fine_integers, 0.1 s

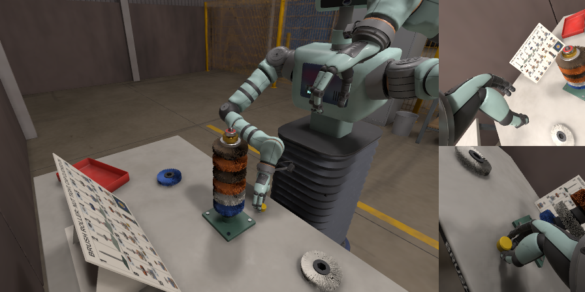R 416 26 15, 0 0 -100, 94 34 0, 18, tips 14 25 104, 21 62 106, 5 50 104. L 487 227 447, 0 0 -100, -99 17 0, 52, tips 13 -7 105, 20 -72 105, 5 -72 105. Base. Camera 922 442 585, -54 -70 -46, -79 61 0
41551,2553,1508,17995,25745,-44,1818,1358,2528,10374,2117,6233,10621,482,4979,10373,48662,22750,44680,-20227,23998,-20,5245,1273,-702,10469,1987,-7203,10534,526,-7212,10528,0,0,0

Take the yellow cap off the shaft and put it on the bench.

41573,2557,1529,17909,25807,-66,3069,1358,1829,10373,2014,6700,10521,483,5975,10424,48667,22737,44677,-20230,24002,-15,5297,1287,-672,10468,1980,-7165,10533,525,-7255,10530,18,17,0
